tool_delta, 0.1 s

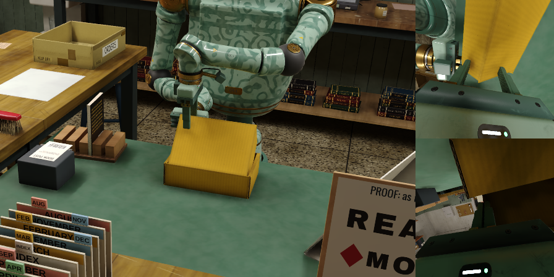R -41 737 1624, -24 23 -94, 97 -2 -25, 2. L -15 667 1606, 4 99 10, -24 11 -97, 63. Base. Camera 839, 2 41 91, 100 -5 0

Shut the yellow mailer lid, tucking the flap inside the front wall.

R500500500500500500498 L500499509497499500500 B500500500
